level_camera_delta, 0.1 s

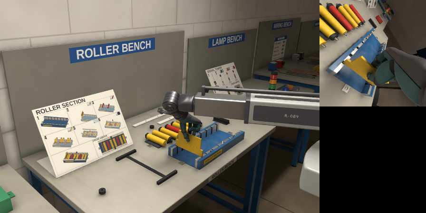R 145 595 1166, 13 98 -13, 68 1 73, 7, tips 15 34 122, 23 56 121, 7 56 123, -8 28 64, -17 31 57. Base. Camera 704, 0 35 94, 100 -1 0

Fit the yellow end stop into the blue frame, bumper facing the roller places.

R500506500500500500493t501517493i499495498m499493496r500500498l501500501 B500500500
